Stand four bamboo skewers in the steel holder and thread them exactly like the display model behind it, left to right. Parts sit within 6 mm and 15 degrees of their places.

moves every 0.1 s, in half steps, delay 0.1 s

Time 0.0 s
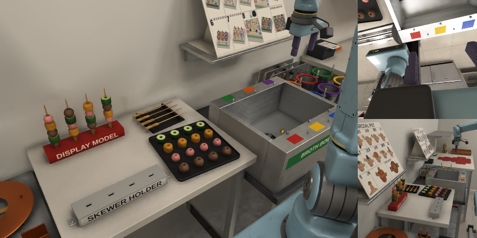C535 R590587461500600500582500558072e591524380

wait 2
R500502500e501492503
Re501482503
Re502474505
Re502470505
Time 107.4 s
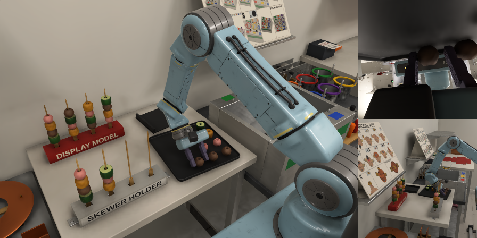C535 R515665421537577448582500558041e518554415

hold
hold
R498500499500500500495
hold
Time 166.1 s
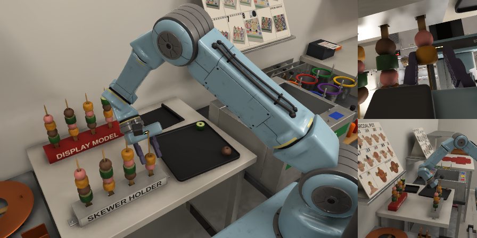C535 R478645402537576447581500558039e504549391

R473500529
R470502547
R477502558
R507504558
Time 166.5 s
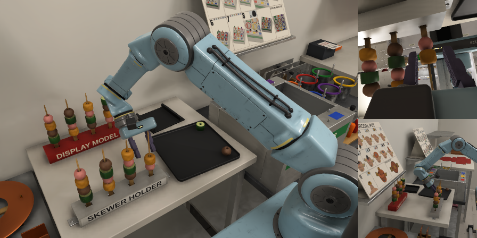C535 R473645410537577448581500558039e503553395

R539508553
R566510554
R582510558
R591512554
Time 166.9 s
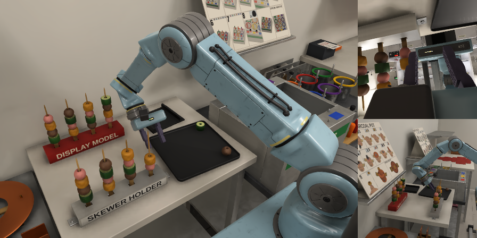C535 R482647422537576447581500558039e506556402

R595512547
R598514537e532484524
R599516527e531484519
R601518519e532484520
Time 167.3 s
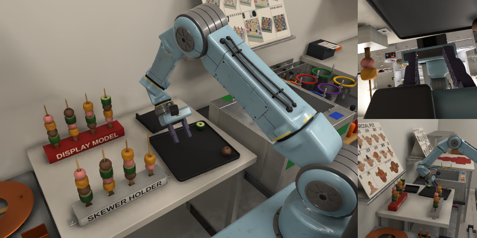C535 R504650432537576447581500558039e514553409

R603518512e535484519
R603518508e535486519
R602518505e534490521
R584514505
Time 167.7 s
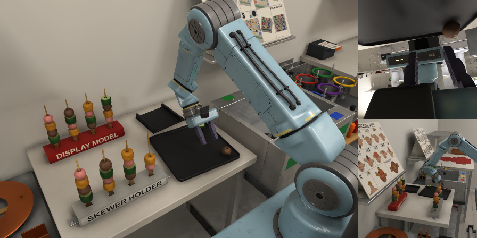C535 R526654435537576447581500558039e521550414

R562510504
R531506501
hold
hold
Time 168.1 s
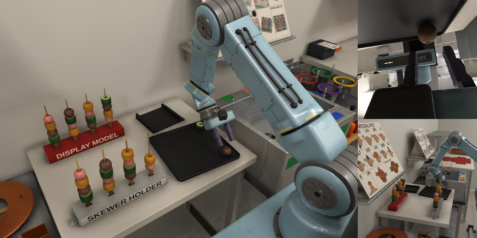C535 R537656435537576447581500558039e526549417

hold
R504518497
R507538492500502500500
R507546495
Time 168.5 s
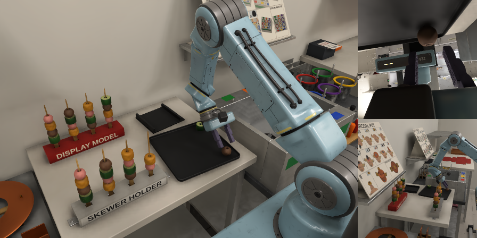C535 R538660434537576447582500558039e525551419

R507538499
R504522500502500501500
hold
hold
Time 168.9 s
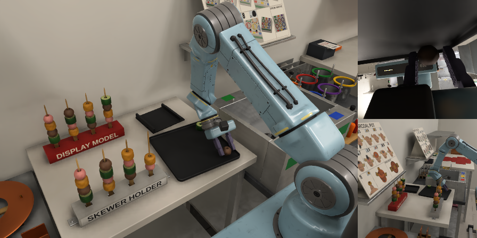C535 R539665434537577448582500558039e525555421

hold
R500500500500500500487
hold
hold
hold
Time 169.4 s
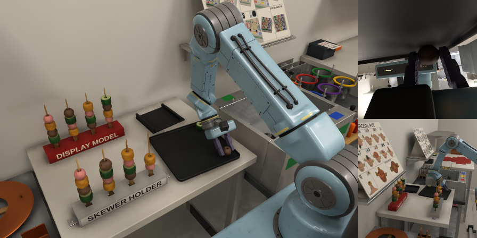C535 R539665434537577448582500558029e525555421

R500500500500500500495
hold
hold
R500480500500500500507
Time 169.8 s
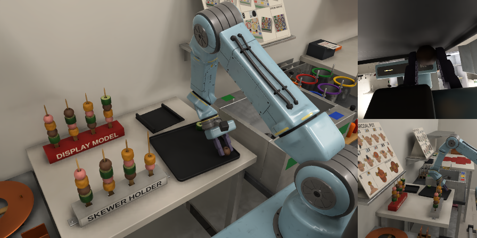C535 R539665434537577448582500558028e525555421

R496456500
R484434496
R466422491
R449424486
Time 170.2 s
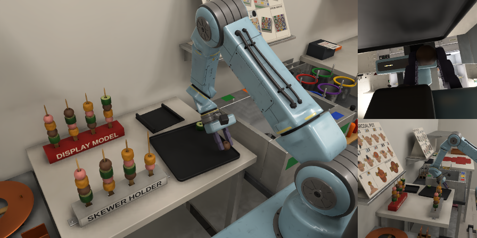C535 R537655434537577448582500558028e526546414

R433430482
R426436481498498499500
R427438479
R429438480
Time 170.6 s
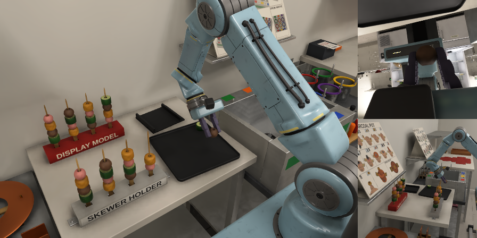C535 R522639430537577448581500558028e525538405

R426438481
R426438481e487486466
R426438481
R429438480
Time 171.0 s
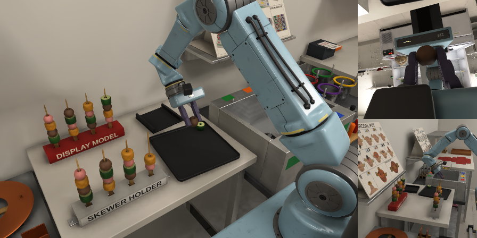C535 R506625425537577448581500558028e522535398

R433442482
R444452486
R458464489
R479482493
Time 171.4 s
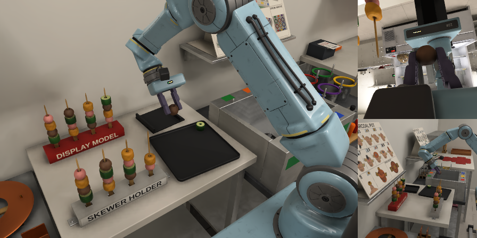C535 R493615422537577448581500558028e521534395

hold
R500500500
hold
R499500497
R489500483
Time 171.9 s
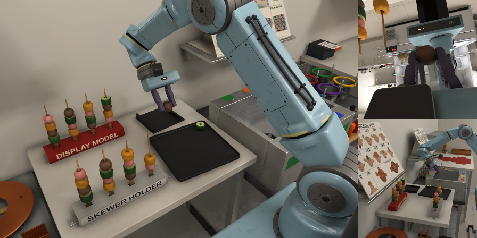C535 R491612421537577448581500558028e521534394

R476500464
R461502442501500498500
R451502430
R456502435
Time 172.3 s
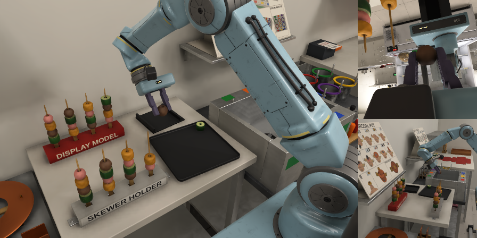C535 R484613411538577448581500558028e518533389

R468506451
R483516473
R491526488
R497530496
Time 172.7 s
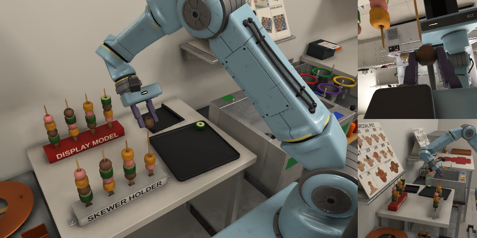C535 R479614402538577448581500558028e515534386

R500532500
R499548502
R499564502e472530505
R499570502
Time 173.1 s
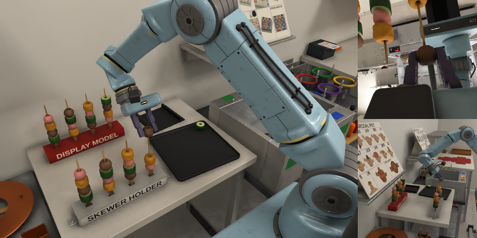C535 R478624402538576448581500558028e510539387

R498568499
R500554500
R500536500
R500516500
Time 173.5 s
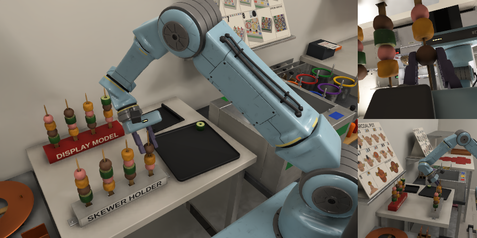C535 R478637402538576448581500558028e506545389

hold
hold
R500500500500500500511
hold
